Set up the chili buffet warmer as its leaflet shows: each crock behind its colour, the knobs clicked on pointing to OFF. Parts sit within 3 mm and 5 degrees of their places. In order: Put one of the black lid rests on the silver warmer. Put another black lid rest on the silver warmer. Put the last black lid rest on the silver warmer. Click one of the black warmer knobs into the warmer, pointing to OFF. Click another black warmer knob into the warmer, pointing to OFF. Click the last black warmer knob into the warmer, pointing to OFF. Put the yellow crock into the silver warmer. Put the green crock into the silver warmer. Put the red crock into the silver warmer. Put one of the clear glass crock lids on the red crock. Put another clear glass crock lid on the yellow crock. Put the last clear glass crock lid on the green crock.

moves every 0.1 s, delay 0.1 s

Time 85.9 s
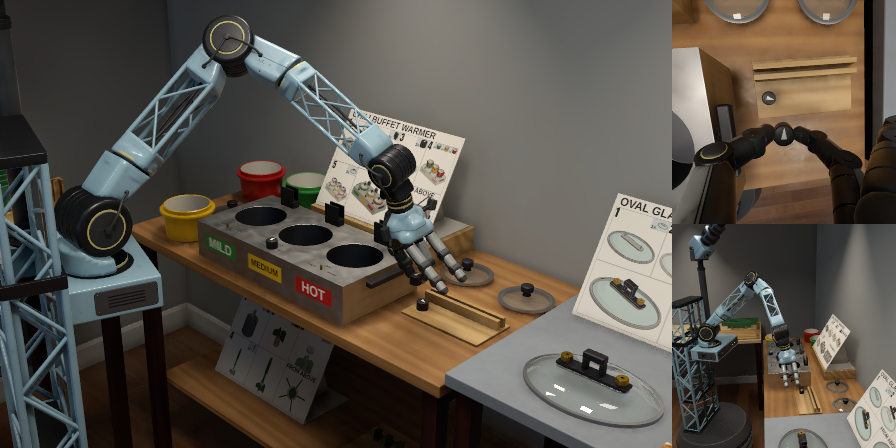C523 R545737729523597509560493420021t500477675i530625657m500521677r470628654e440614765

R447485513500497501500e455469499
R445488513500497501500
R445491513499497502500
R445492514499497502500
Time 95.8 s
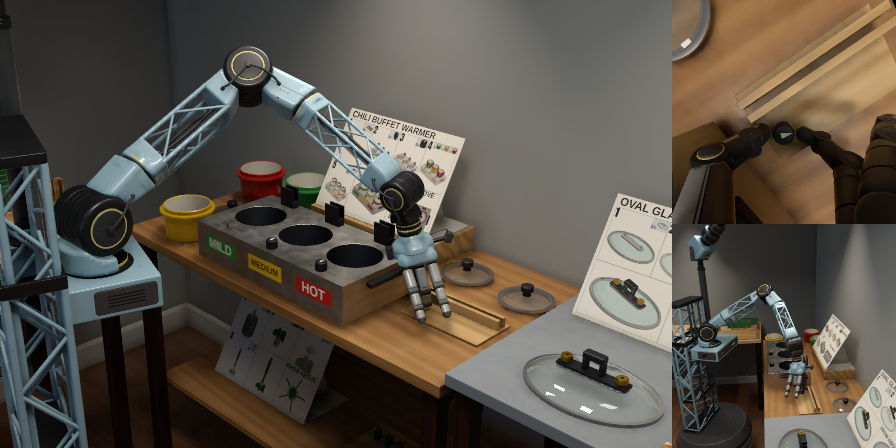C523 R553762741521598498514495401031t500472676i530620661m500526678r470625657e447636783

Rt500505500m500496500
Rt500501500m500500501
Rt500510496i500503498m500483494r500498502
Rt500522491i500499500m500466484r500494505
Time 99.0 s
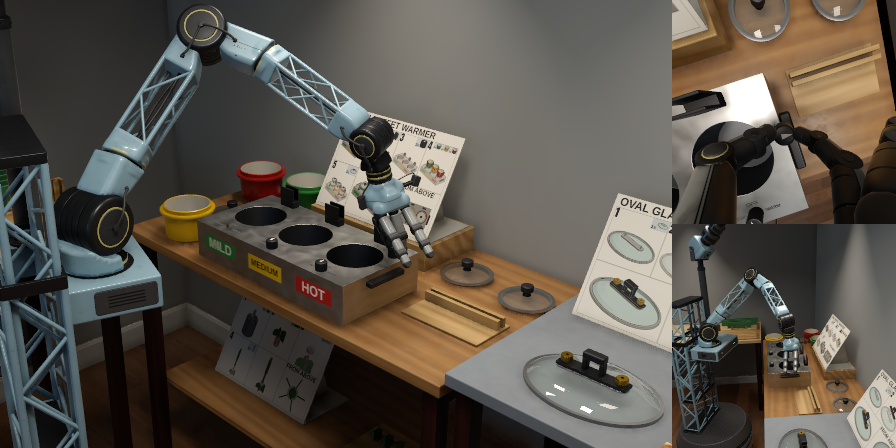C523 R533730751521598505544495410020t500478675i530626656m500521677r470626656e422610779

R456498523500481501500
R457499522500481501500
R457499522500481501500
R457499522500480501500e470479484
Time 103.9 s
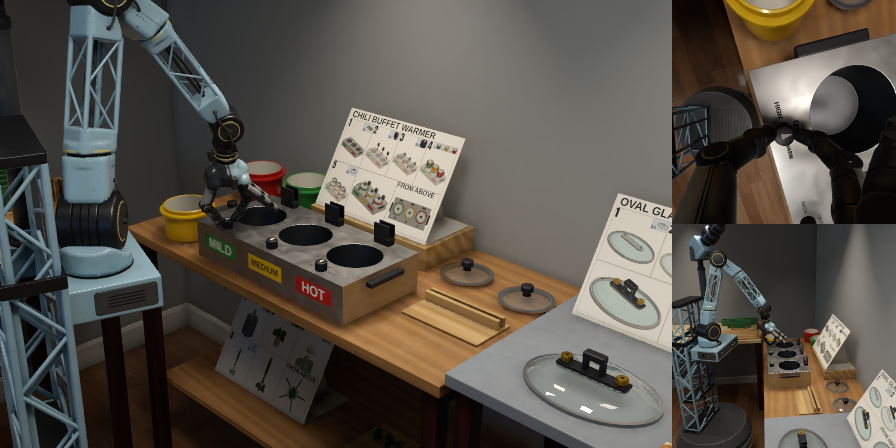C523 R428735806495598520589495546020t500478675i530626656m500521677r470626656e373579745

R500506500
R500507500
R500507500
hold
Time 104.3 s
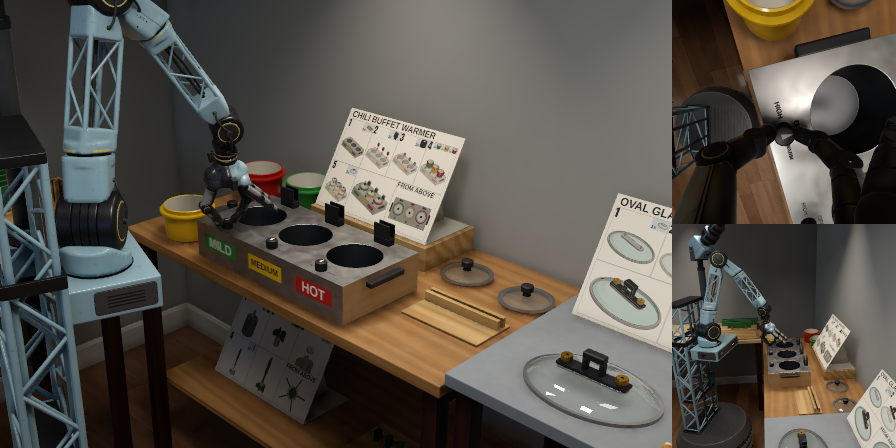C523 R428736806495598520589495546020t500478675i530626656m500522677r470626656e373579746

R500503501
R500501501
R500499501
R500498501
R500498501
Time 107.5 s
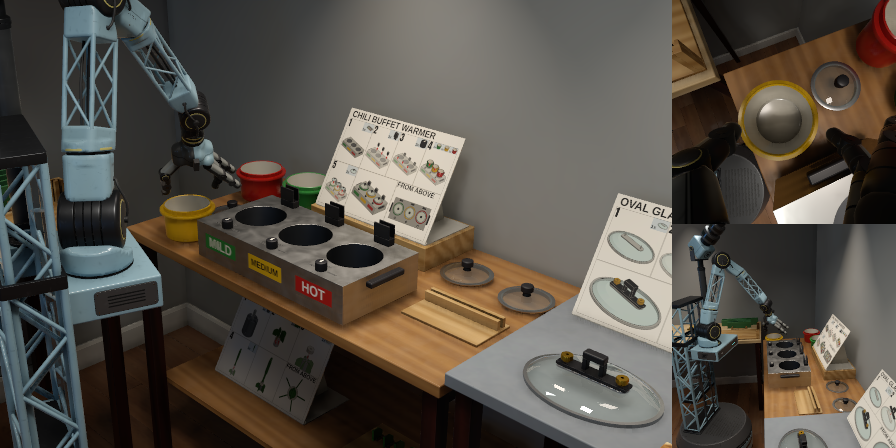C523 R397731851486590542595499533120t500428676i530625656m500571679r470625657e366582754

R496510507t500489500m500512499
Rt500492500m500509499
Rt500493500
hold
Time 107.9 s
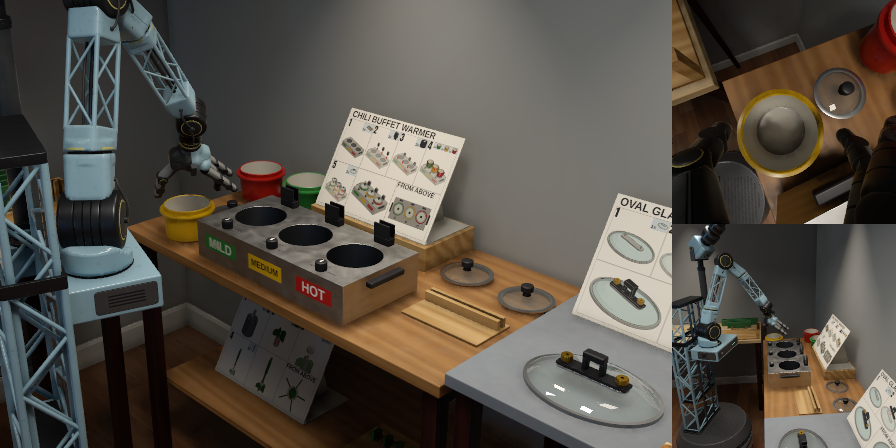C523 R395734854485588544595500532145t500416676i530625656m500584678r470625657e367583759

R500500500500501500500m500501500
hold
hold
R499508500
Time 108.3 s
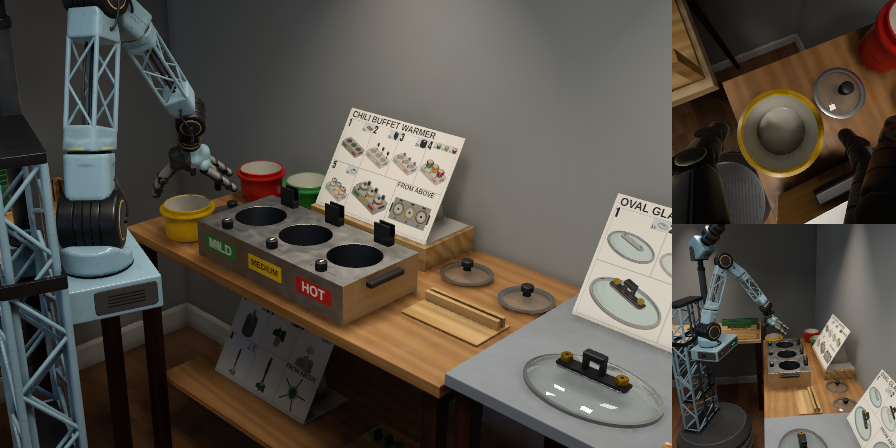C523 R395734854486588545595500531150t500412676i530625656m500586678r470625657e367583759

R497516501e499506514
R497521501e500508518
R498518501e501507516
R500515499
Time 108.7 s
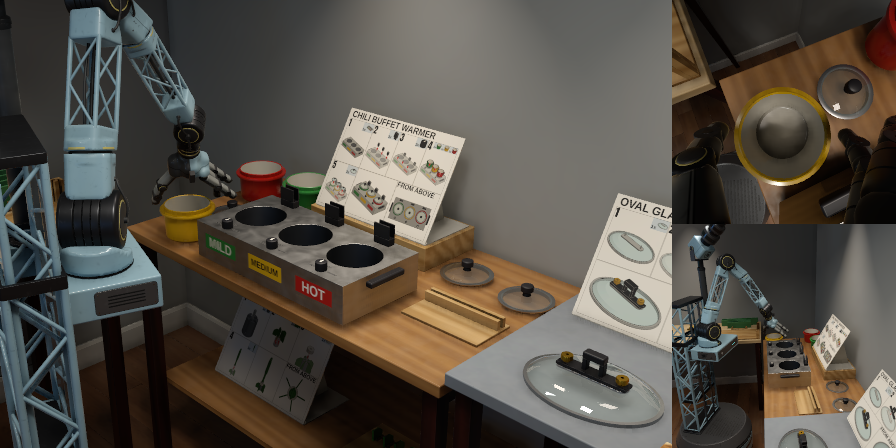C523 R394740855485588544595500531151t500412676i530625656m500586678r470625657e367585764

R500511499
R500507499
hold
hold
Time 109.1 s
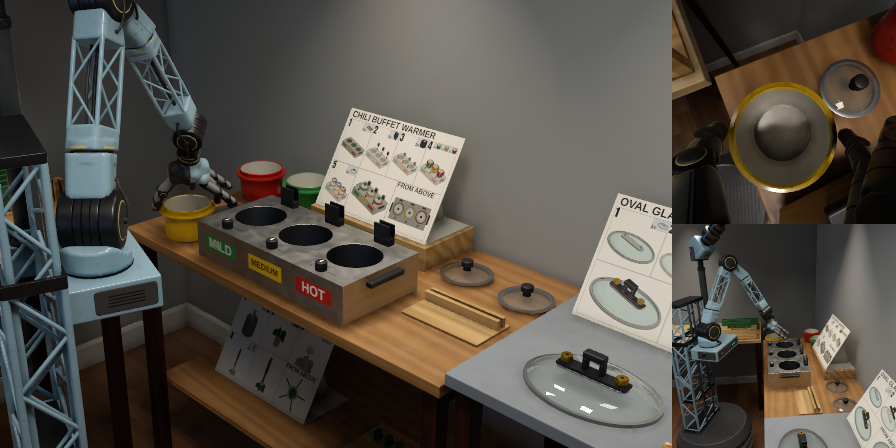C523 R394744854485588544595500531151t500412676i530625656m500586678r470625657e368587768

hold
Rt500502500m500497500
Rt500505500m500494500
Rt500505500
Rt500503500m500495500
Rt500498500m500494500
R500500500m500494500
Rm500494500
Rt500507502i500499501m500491502r500499501
Rt500521504i500496503m500469503r500496503
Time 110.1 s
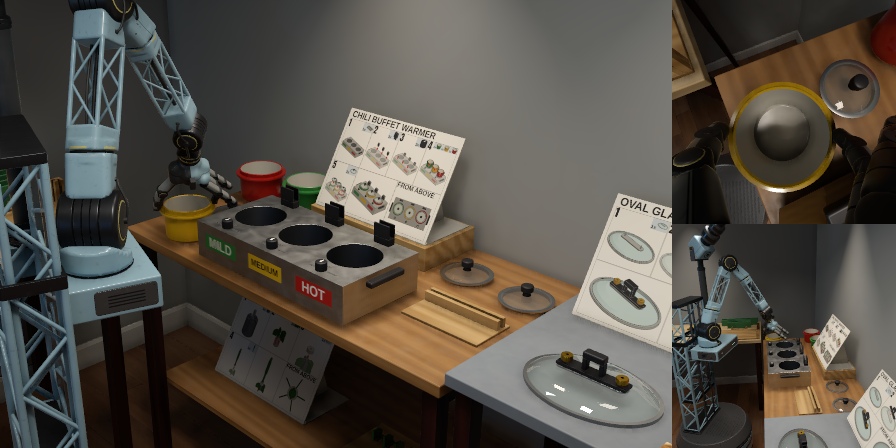C523 R394744855486588545595500531139t500413676i530625656m500576677r470625657e368587768

Rt500535504i500492506m500449499r500493506
Rt500538503i500492506m500442496r500493506
Rt500537502i500492506m500442494r500492506
Ri500492506m500441494r500492506
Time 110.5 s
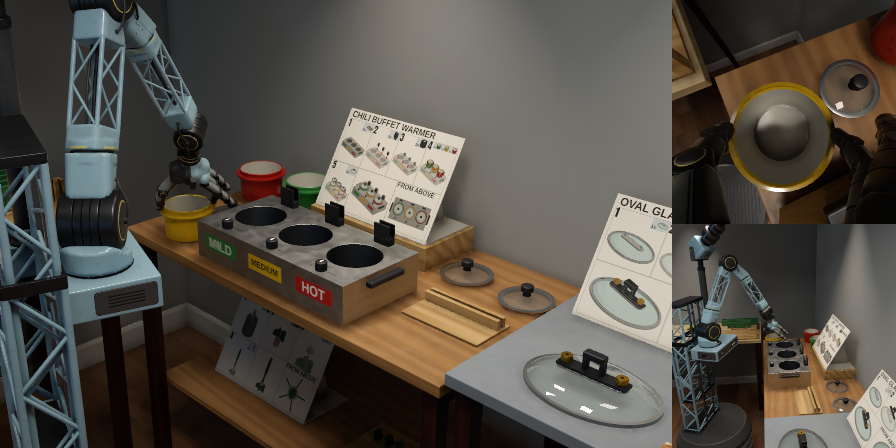C523 R394744855485588544595500531129t500421677i530617663m500573678r470619662e368587768

Ri500492505r500492506
Ri500492505r500492505
Ri500492505r500492505
Ri500492505r500493504
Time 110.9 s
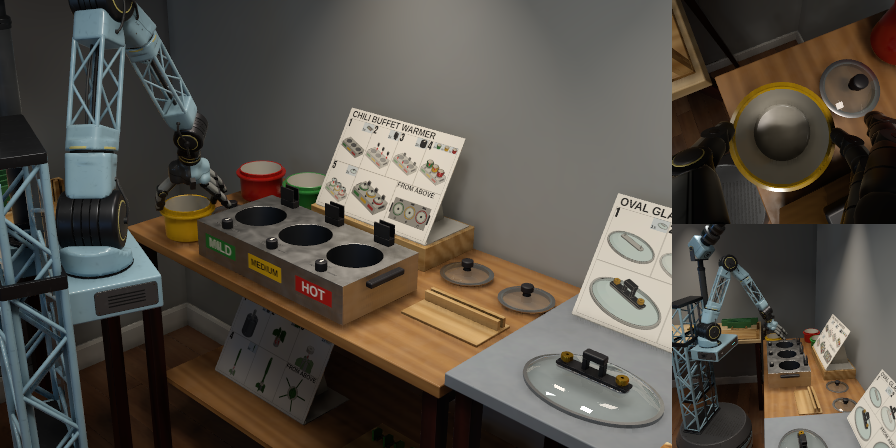C523 R394744855485588545595500531129t500421677i530608669m500573678r470608670e368587768

Ri500492505r500493504
Ri500491504r500494503
hold
Ri500495502r500496502
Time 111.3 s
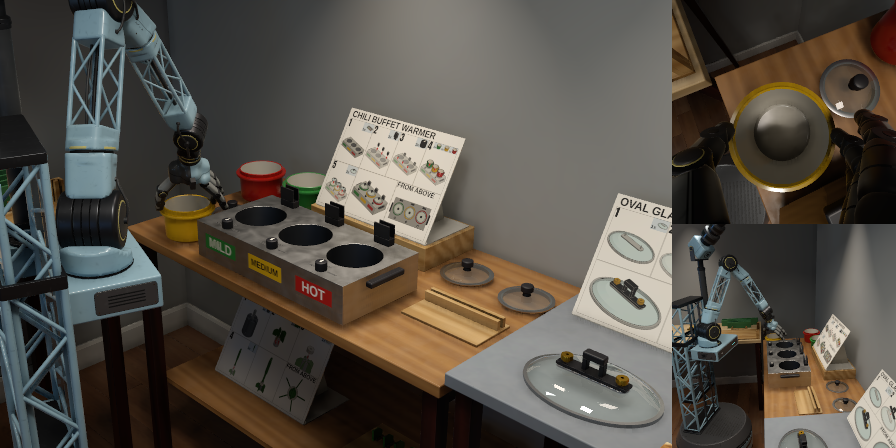C523 R394744855485588545595500531129t500421677i530597675m500573678r470600674e368587768

R499500500500499500500r500496502
hold
hold
hold
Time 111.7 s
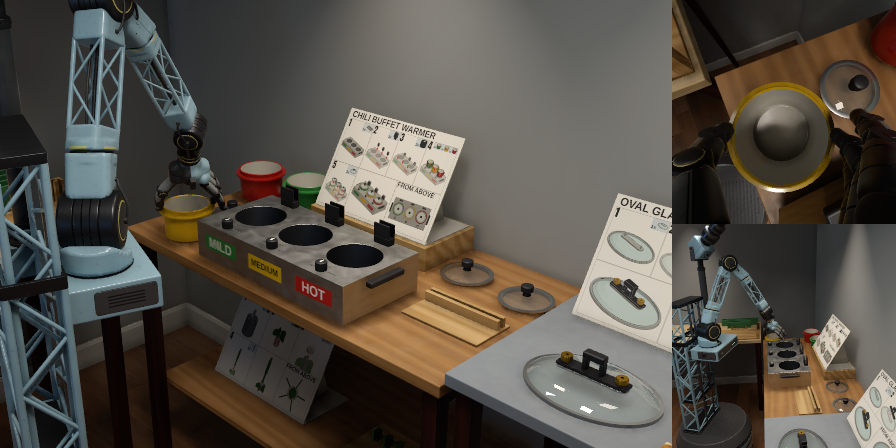C523 R394744855485588544595500532129t500420677i530594676m500573678r470596676e368587768

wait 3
Ri500514493r500516491
Ri500518490r500518489
Ri500518489r500518489
Ri500517488r500517487
Ri500514490r500514489
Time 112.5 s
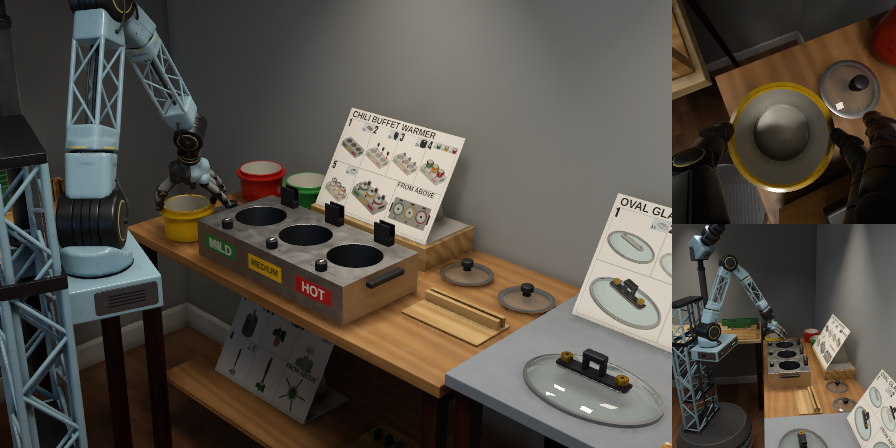C523 R394744855485588544595500532129t500420677i530610668m500573678r470612667e368587768

Ri500510492
Ri500506495
hold
hold
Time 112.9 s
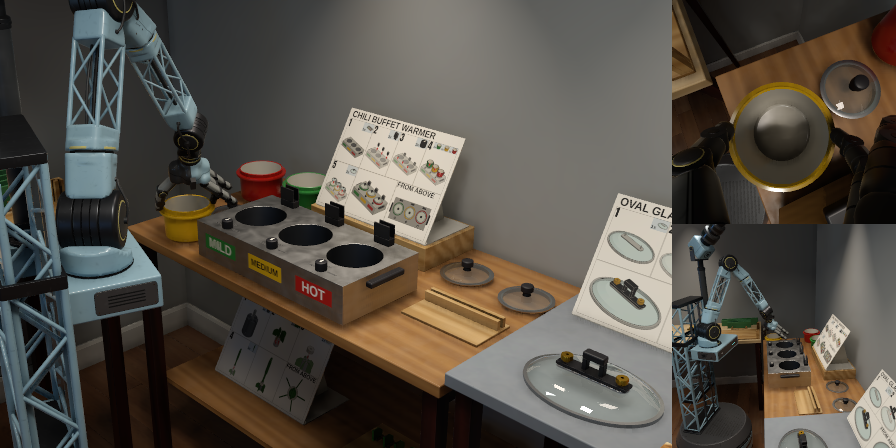C523 R394744855485588544595500532129t500421677i530623659m500573678r470626656e368587768

R500493499
R501484499
R505470498501502499500
R510458495501504500500
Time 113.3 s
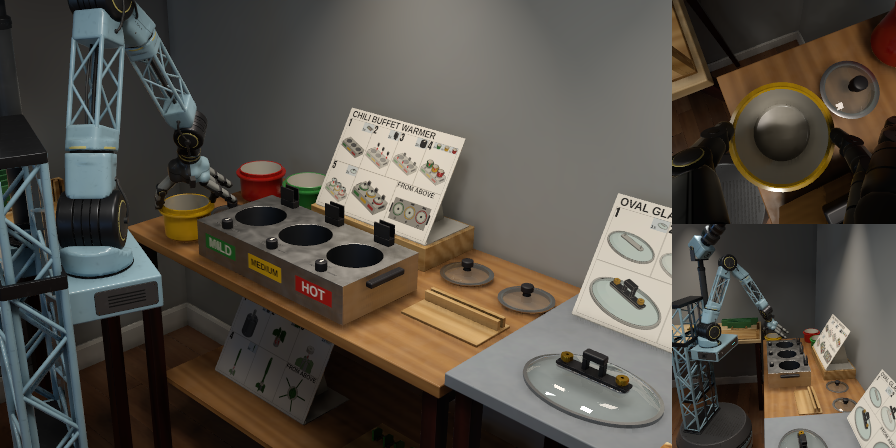C523 R394742854485588544595500532129t500420677i530626656m500573678r470626656e368586766

R515450493500505500500
R520448491500507500500
R528451489500509500500
R536458486500512500500
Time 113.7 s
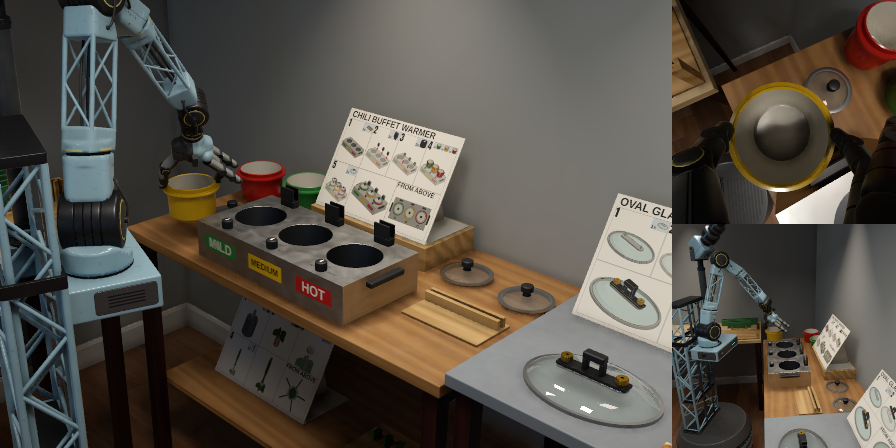C523 R399724852489588546597499525129t500420677i530626656m500573678r470626656e367580749

R544470482500515500500
R549482479500517500500
R551490476500518500500
R551494474500518500500e502499493
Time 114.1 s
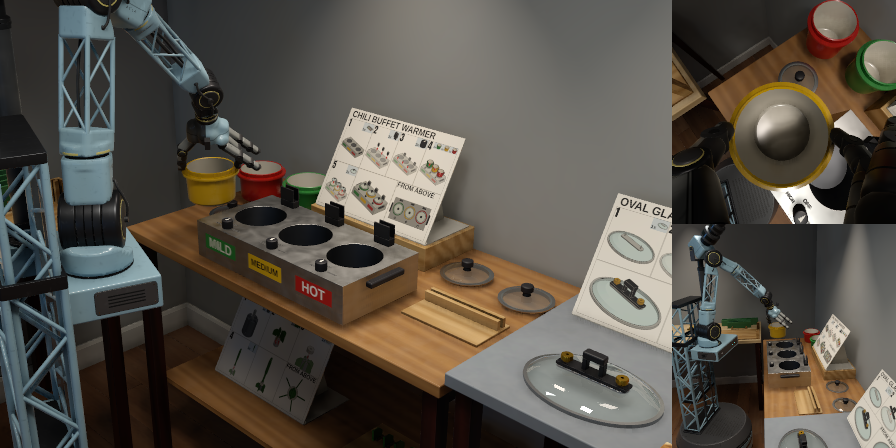C523 R416711845497588547600500506129t500420677i530626656m500573678r470626656e369577737

R549496472500519500500e501500494
R548497471499519500500e503500494
R548497468499519499500
R547496466500519499500
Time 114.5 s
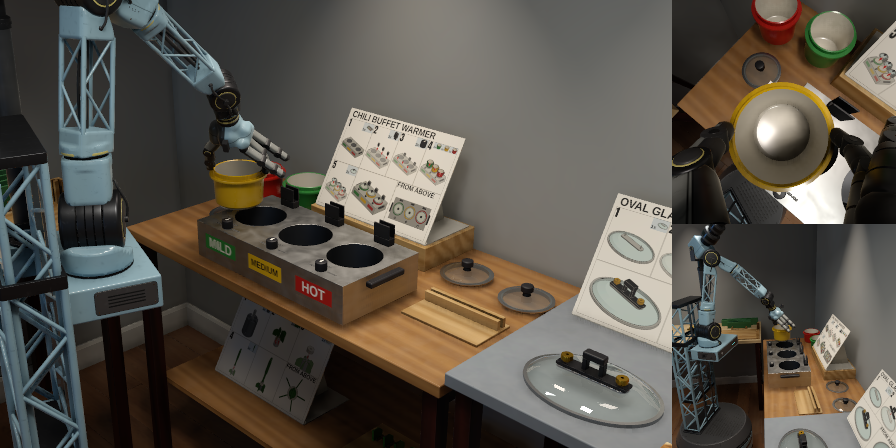C523 R436710834509588546598501480129t500420677i530626656m500573678r470626656e370577734

R544496464500519499500
R543497463500519499500
R541497462500518500500
R540497460500518500500
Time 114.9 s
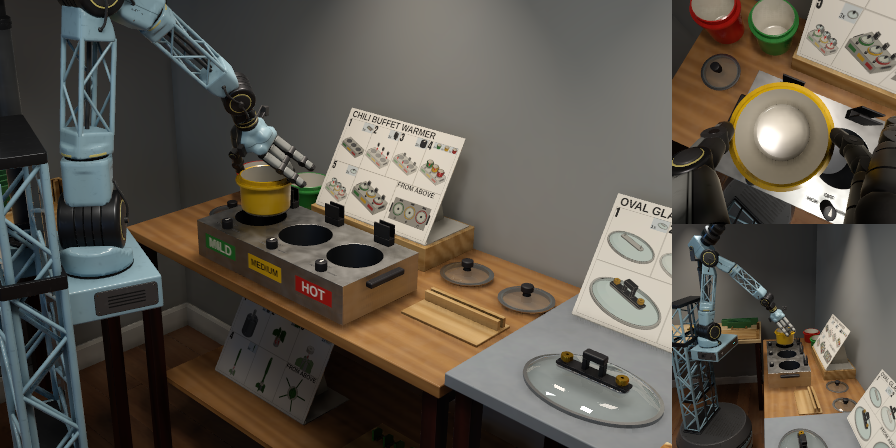C523 R455709820521588543589500455129t500420677i530626656m500573678r470626656e372576730

R539497458499518500500
R537498458499518499500e500501503
R533501463499516499500e500501508
R528504468499514499500e502502512
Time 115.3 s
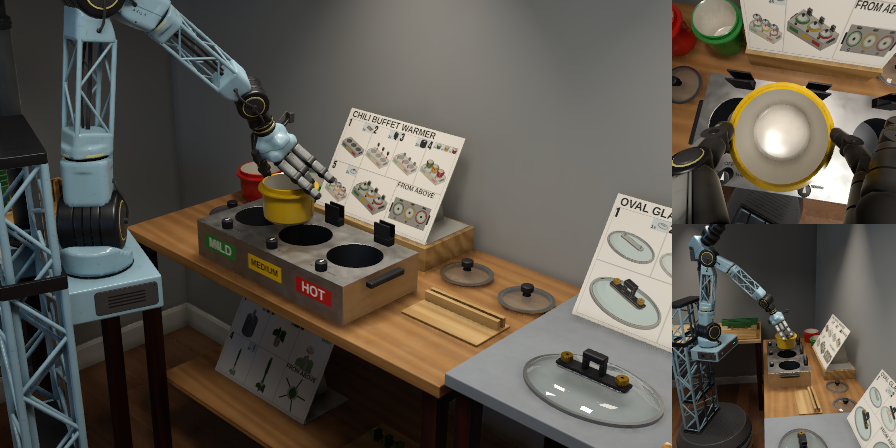C523 R471708804531588536575501434129t500420677i530626656m500573678r470626656e373576728

R521508477499510500500e504503515
R510510488500505500500e504503514
R503507496e502503510
Re501501503
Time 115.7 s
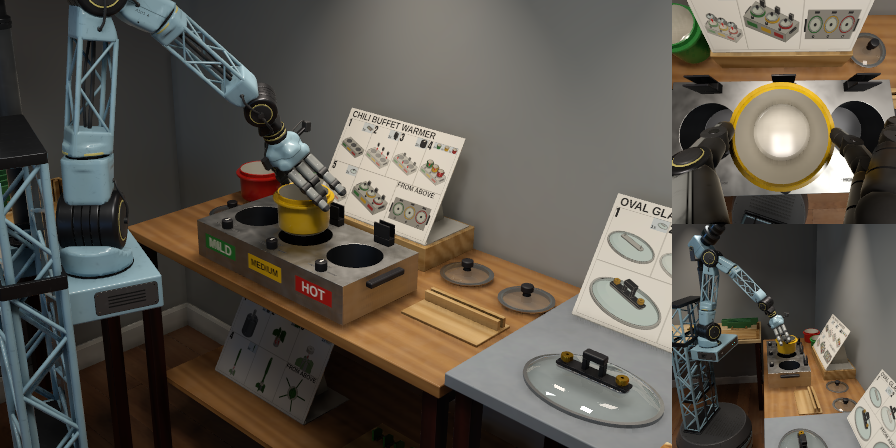C523 R480711794535588531565501424129t500420677i530626656m500573678r470626656e374577733

hold
hold
hold
hold
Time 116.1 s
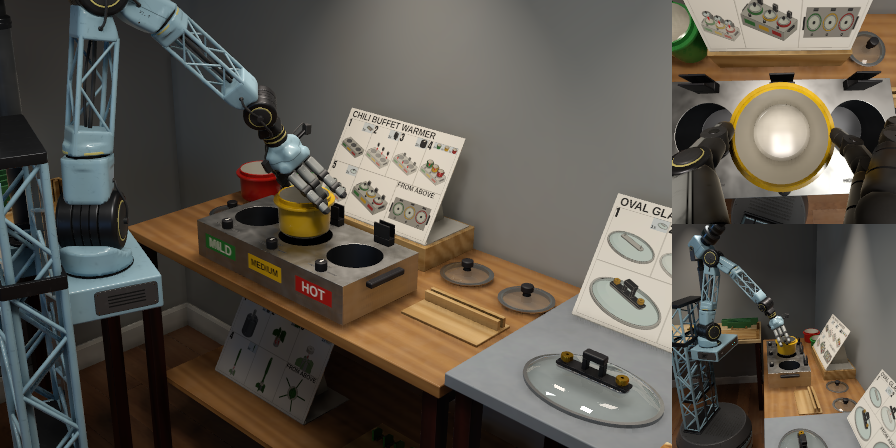C523 R480712794536588531565500424129t500420677i530626656m500573678r470626656e374577734

R501505499
R502513499500501500500
R502524499
R501530500e514509527
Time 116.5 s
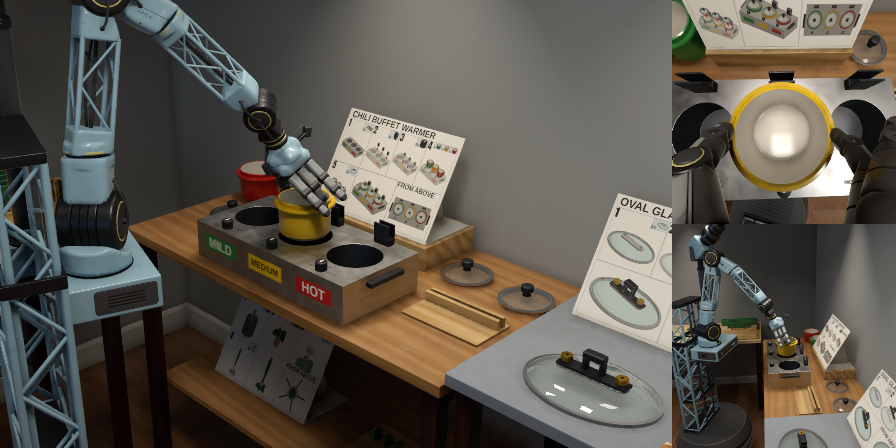C523 R480715794536588531565500424129t500420677i530626656m500573678r470626656e376577737

R500533498e515510531
R500532499500500499500e516511528
R500528499e517509522
R499522498e514509516
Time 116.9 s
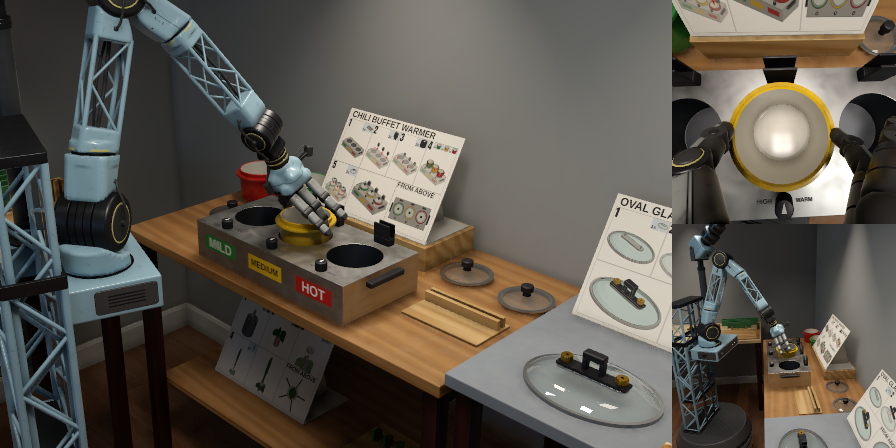C523 R481729794536588530565500424129t500420677i530626656m500573678r470626656e382581749

R499515499e511506510
R499508499e507504505
R499503500e504503501
hold
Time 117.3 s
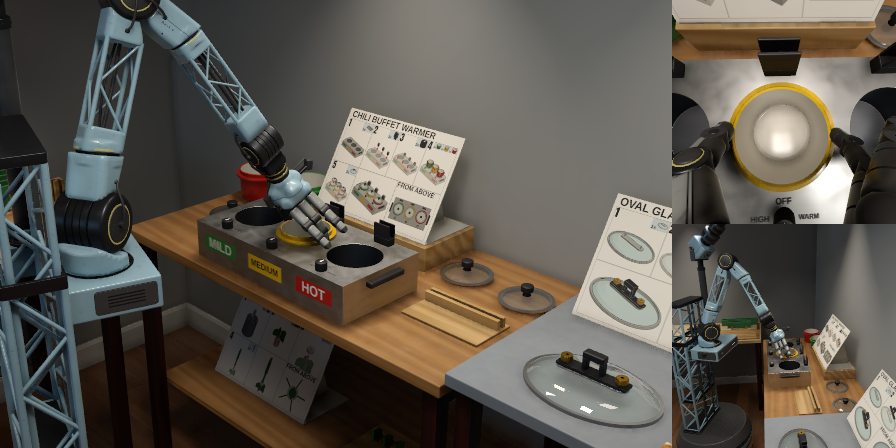C523 R481736794536588530565500424129t500420677i530626656m500573678r470626656e387584755

hold
hold
R500500500t500526503m500458499
R500499500t500507502m500488502
R500498500t500499500m500501500
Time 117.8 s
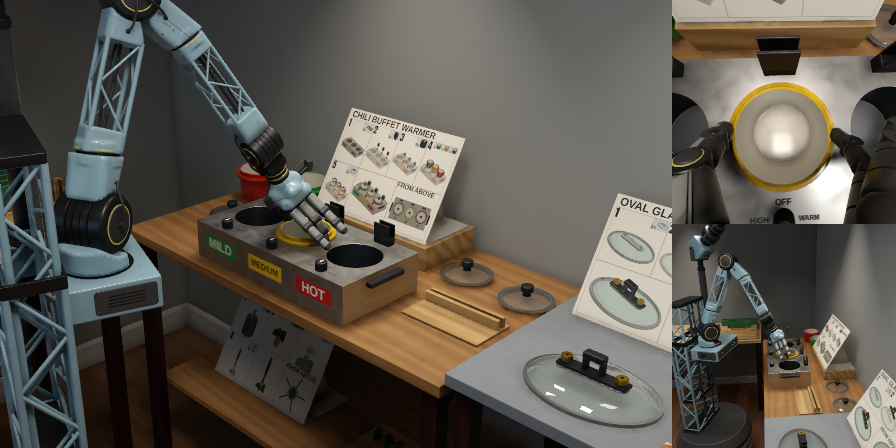C523 R481737794536588531564500424129t500420677i530626656m500573678r470626656e387584754

hold
hold
Rt500499500m500500501
Rt500497500m500502500
R500497500t500494499m500508500
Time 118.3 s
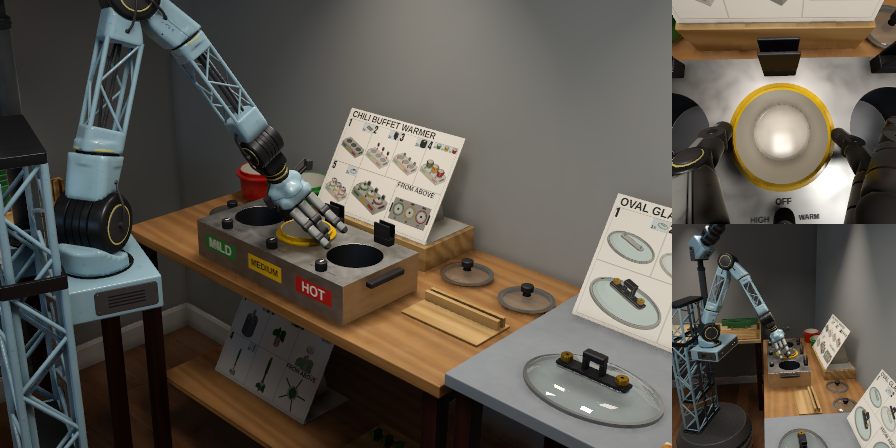C523 R481736794536588531564500424134t500418676i530626656m500576678r470626656e387584754

R500491500t500493500i500499501m500511500r500499501
R499483504500501500500t500496500m500508500
R499477509500502500500t500499500
R498475517500503500500e482495492
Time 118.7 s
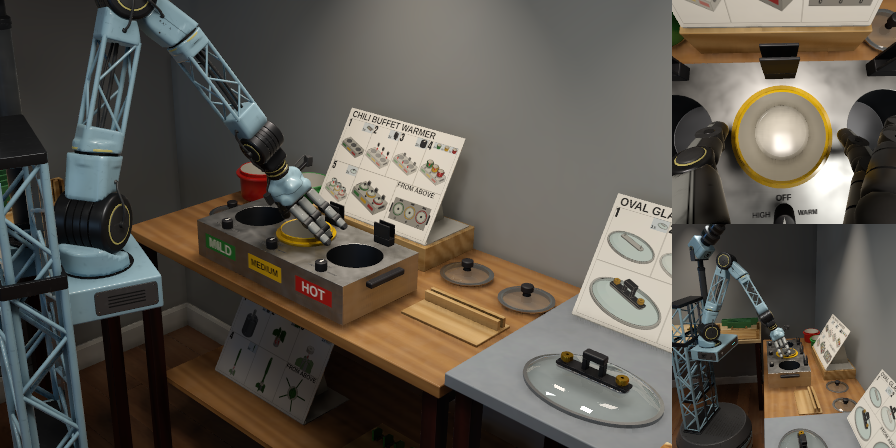C523 R481733794537588530564500423152t500411676i530625656m500586678r470626656e384582752

R498478527500504500500e483498500
R498482534500506499500e483502511
R497486541500507499500e481505521
R496486545501508499500e479508527
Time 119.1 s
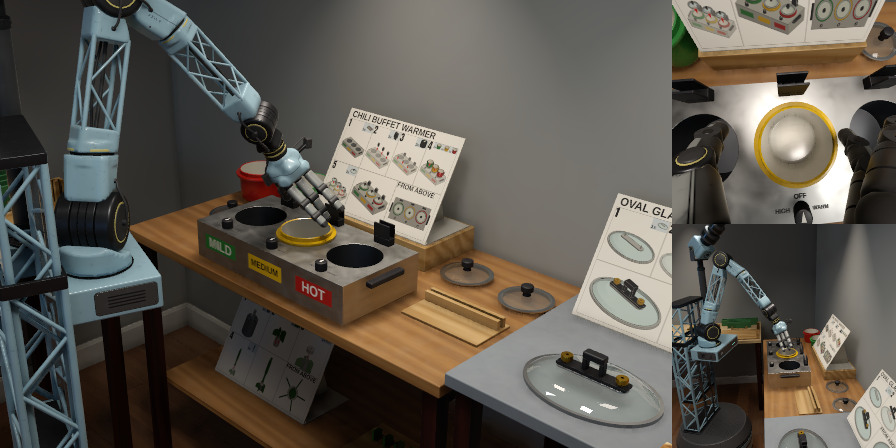C523 R480724804538588529560500420151t500412676i530625657m500586678r470625657e377581752

R497487548501509500500e477512533
R496492552501510499500e473518544
R496497555500510499500
R495500556500510499500
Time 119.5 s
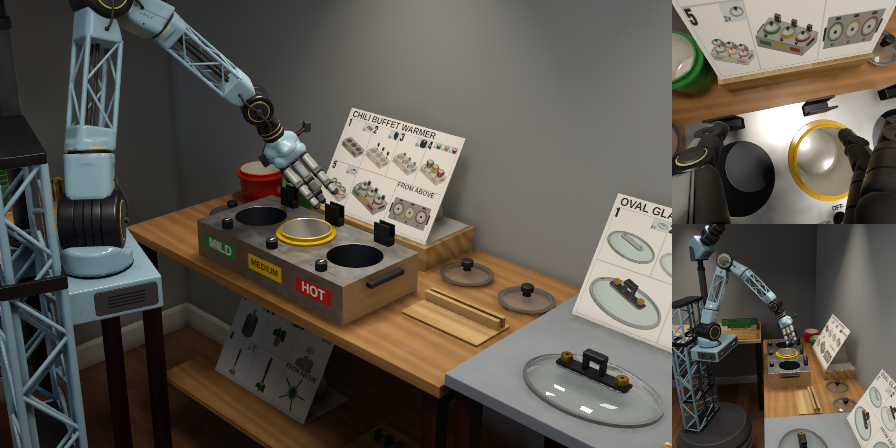C523 R478719823542587524549500413151t500412676i530625657m500586678r470625657e367586766

R496501556501510499500
R496501556501510498500
R496501556501509498500
R496501556500509499500
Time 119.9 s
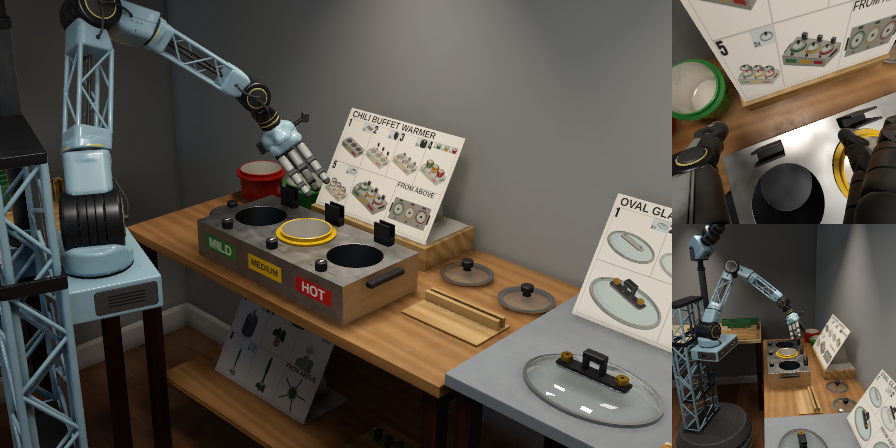C523 R477719846546587518536500407151t500412676i530625657m500586678r470625657e354601789

R497501555501509499500
R496501556501510499500
R496502556501510498500
R496506555500509498500
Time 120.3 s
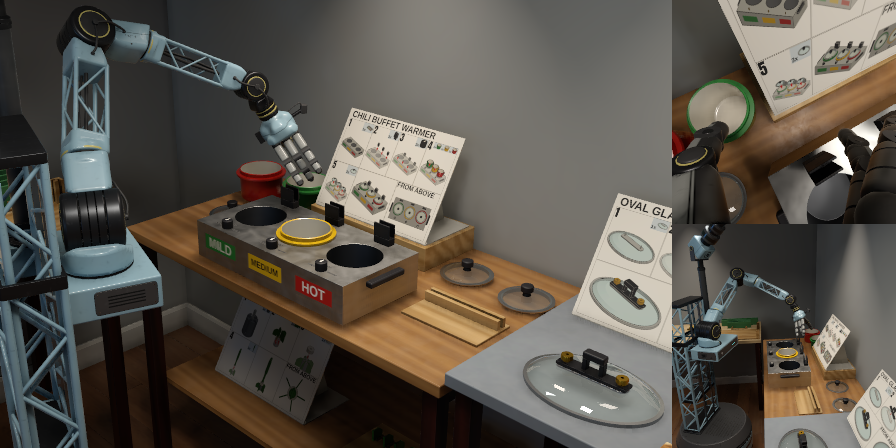C523 R475719868550586512523500403151t500412676i530625657m500586678r470625657e346619807

R497512554500509499500
R497517553501508499500
R497521550501508499500
R498523541501506499500
